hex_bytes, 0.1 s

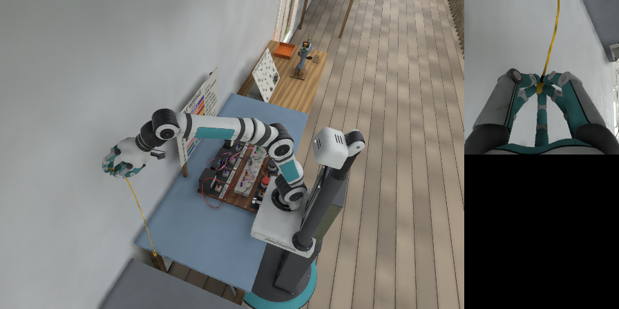R -346 740 563, -72 68 -15, -27 -47 -84, 16, tips 0 -19 145, 16 -4 146, 6 8 145, -11 17 146, -16 -5 146. Base. Camera 2196, 3 76 65, 100 -4 0

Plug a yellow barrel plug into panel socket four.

800800800800800800FDB800800800800800800800800800800800800800800800800800800
